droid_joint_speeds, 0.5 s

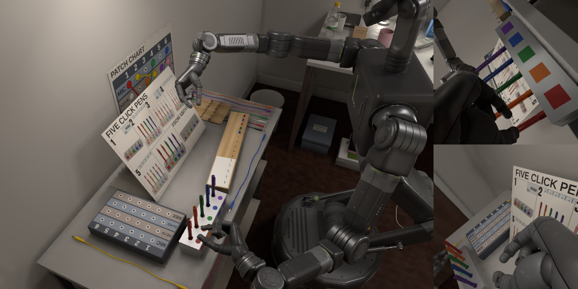R joints 96 9 -74 45 120 -59 28, 630 92 1058, -44 72 -53, 89 42 -17, 4, tips 15 33 124, 16 61 125, 6 43 75, -10 40 66, -21 39 60. L joints 21 30 34 76 103 -83 -165, 540 450 882, 99 -14 0, 14 99 0, 5, tips 15 -33 125, 16 -60 126, 6 -44 74, -10 -40 66, -21 -39 60. Torso joints 228. Base. Camera 441 916 1695, 10 -71 -70, -99 -14 0

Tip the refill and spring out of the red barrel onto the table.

[0.00, 0.00, 0.00, -0.01, 0.00, 0.00, 0.00, 0.96, 0.000, 0.000, 0.000, 0.000, 0.000, 0.000, 0.000, 0.000, 0.000, 0.000, 0.000, 0.000, 0.000, 0.000, 0.000, 0.07, 0.00, -0.04, -0.08, -0.02, 0.00, -0.03, 0.96, 0.000, 0.000, 0.000, 0.000, 0.000, 0.000, 0.000, 0.000, 0.000, 0.000, 0.000, 0.000, 0.000, 0.000, 0.000, 0.000, 0.000, 0.000, 0.000]
